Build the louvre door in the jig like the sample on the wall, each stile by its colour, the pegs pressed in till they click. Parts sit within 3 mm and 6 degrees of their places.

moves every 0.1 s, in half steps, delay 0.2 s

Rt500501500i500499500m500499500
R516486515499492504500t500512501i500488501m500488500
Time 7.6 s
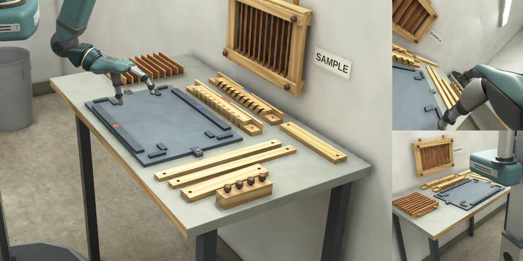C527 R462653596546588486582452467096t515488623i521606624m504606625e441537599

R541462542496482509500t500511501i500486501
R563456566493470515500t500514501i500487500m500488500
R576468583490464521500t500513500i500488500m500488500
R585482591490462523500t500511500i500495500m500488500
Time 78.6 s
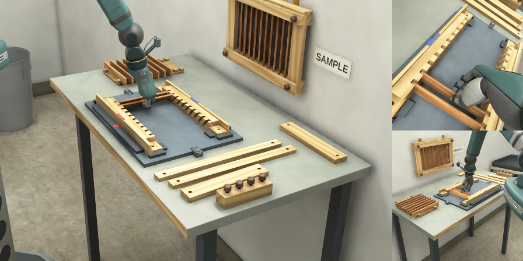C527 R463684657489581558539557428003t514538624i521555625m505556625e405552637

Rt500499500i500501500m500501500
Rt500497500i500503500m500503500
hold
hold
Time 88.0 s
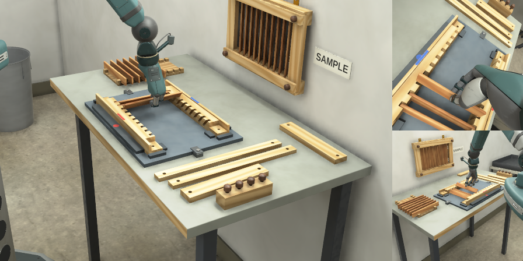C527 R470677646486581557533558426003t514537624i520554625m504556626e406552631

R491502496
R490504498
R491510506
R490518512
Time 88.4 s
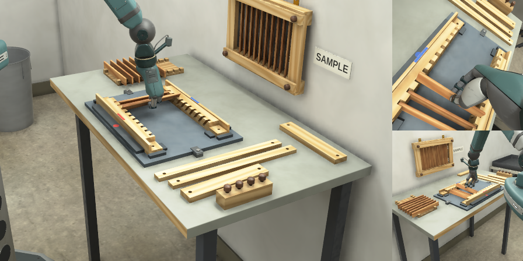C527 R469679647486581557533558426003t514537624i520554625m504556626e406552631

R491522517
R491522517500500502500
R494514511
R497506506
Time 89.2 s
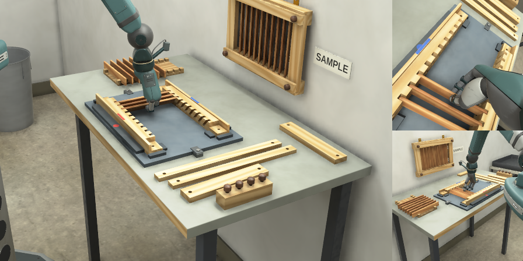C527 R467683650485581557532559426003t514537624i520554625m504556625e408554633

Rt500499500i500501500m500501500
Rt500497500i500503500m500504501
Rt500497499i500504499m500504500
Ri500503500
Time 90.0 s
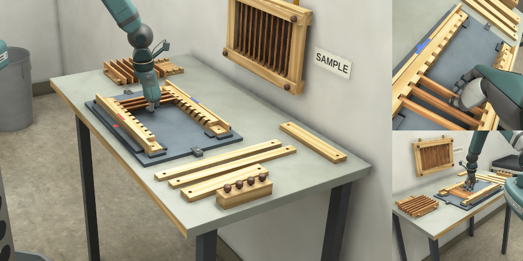C527 R467683650485581557532559426012t515533624i521559625m504560626e408554633

R508462487500502498500
R515428482500500498500
R514432525500478490500
R503466584499454484500
R496492621498440479500t500499500
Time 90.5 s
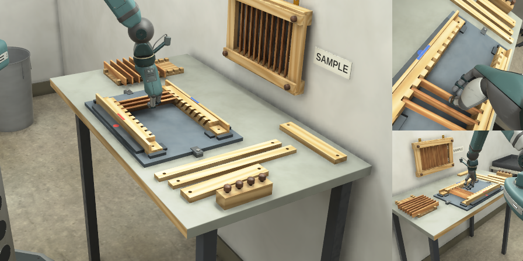C527 R469674648486581557534558426012t515534624i521560625m504561626e404549632

R493498627498438479500
R494498625498436477500
R493498629498436477500i501500500
R492500633496438475500
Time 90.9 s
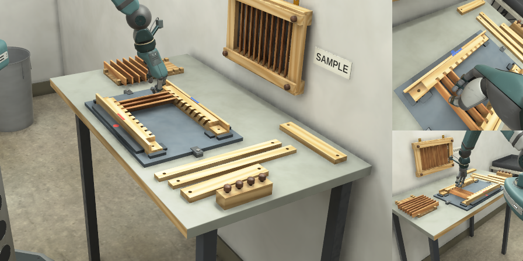C527 R468672668477584550564551443012t515533624i521560625m504561626e402548641

R490500634496438475500
R490498634497440473500
R489498636497440473500
R489500640497440471500
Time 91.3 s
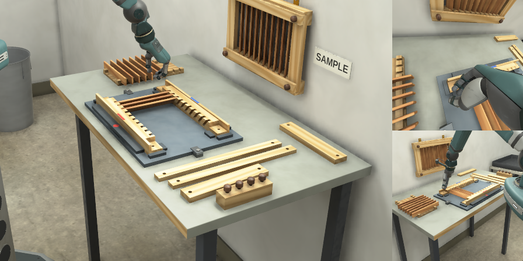C527 R466672693472589536590537477013t515533624i521560625m504561626e399551652

R486500642497440471500
R485500640497442469500
R486502634497446469500
R487512618499454473500
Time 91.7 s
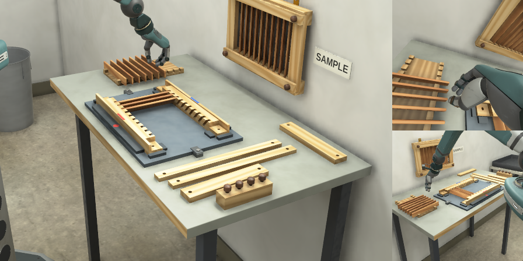C527 R465672720478595522597519517013t515533624i522560625m504561626e397556664

R489522594498464477500
R494528556501480486500
R498528524501492494500
R499518506
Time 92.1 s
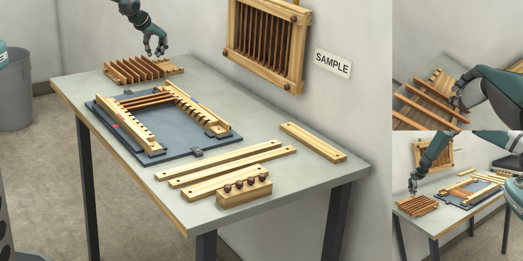C527 R463674743490599514588502548013t515533624i522560625m504561626e395564675

R498508500
hold
hold
hold
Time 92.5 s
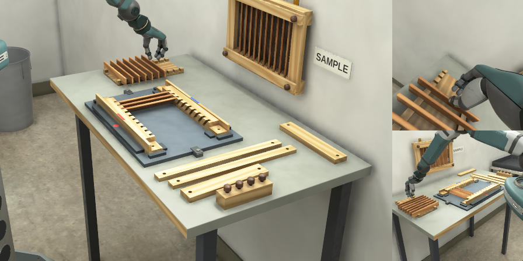C527 R462678746492599514586500551013t515533624i522560625m504561626e395568677

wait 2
R500512500
R500524500
R500532500
R500530500
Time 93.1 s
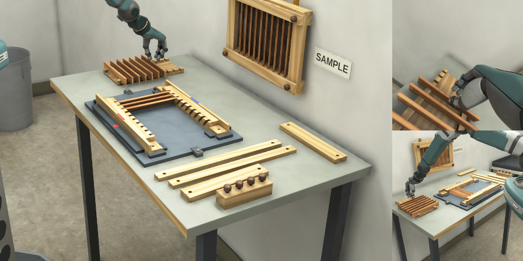C527 R462679746492599514586500551013t515533624i522560625m504561626e395568677

R500518500
hold
R500500500
Rt500504500i500496500m500494499
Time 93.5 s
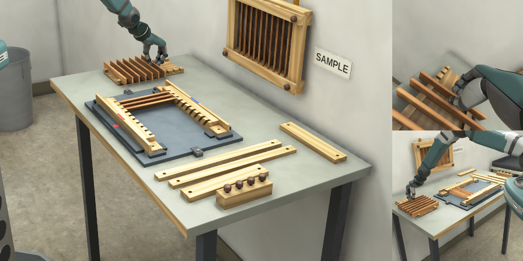C527 R462684746492599514586500551013t515533624i522560625m504561626e396572678

hold
Rt500504500i500495500m500494499
Rt500504500i500495500m500495500
Rt500499500i500495500m500501500
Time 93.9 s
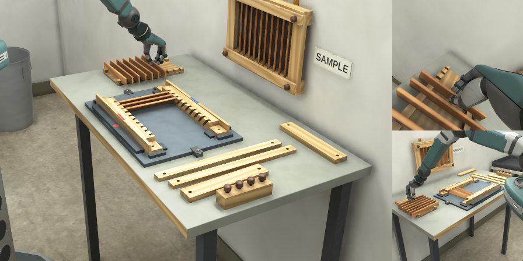C527 R462684746492599514586500551006t515536624i522557625m504556625e396572678

Rt500502499i499499499m500500499
Rt501507498i499498499m500499499
Rt501512497i499496498m500497499
Rt501511497i500494498m500496499
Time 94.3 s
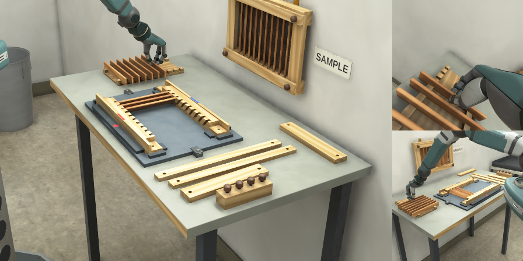C527 R462684746492599514586500551004t515536624i521555625m504555625e396572678

Rt501510497i500493497
Rm501495498
hold
hold
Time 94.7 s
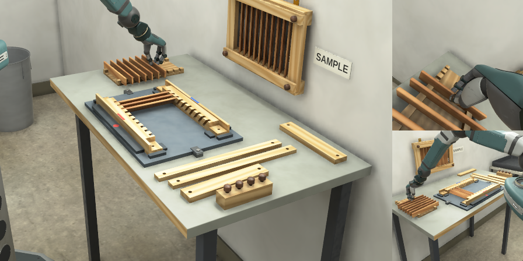C527 R462684746492599514586500551003t515537624i522555625m504555625e396572678

R500456500
R491418503501504504500
R453418512502516521500
R408450524503530539500
R380478535502540547500
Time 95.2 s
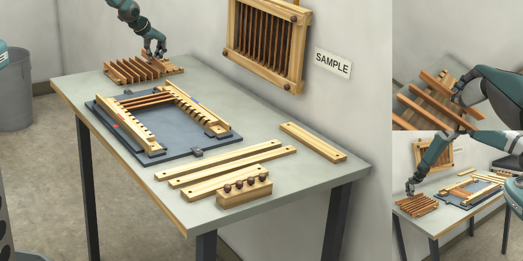C527 R462676746492599514586500550002t515537624i522554625m505555625e394567676

R371490538499544549500
R365496537493548548500
R365496537490548545500
R365498538485548540500
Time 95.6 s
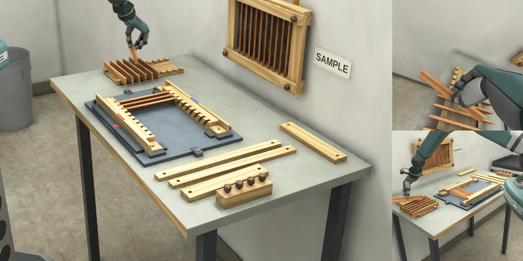C527 R440669752468592521592526528002t515537624i522554625m505555625e386558679

R369496537481546535500
R393496529483536525500
R425498521487526516500
R461500511492514509500
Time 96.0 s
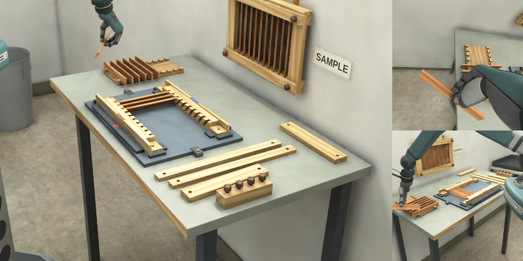C527 R413668760451583527585553494002t515537624i522554625m505555625e376556685

hold
hold
hold
B499500498
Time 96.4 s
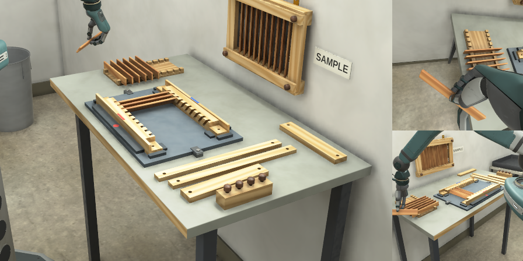C527 R403668762448580529579558480002t515537624i522554625m505555625e372556687

B497500490
B494500478
B491500465
R502498498 B488501455
